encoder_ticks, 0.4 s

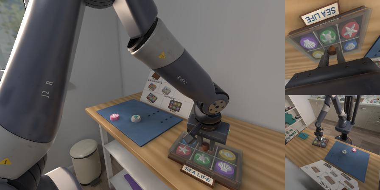R joints 20 37 92 21 33 -48, 553 -133 62, 38 7 -92, -20 98 0, 25. Torso joints 499. Base. Camera 142 -275 388, 61 72 -33, 75 -66 -3
2276,2465,3100,2290,2425,1504,25,499,0,0,2048

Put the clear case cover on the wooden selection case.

2276,2467,3100,2290,2424,1504,36,499,0,0,2048
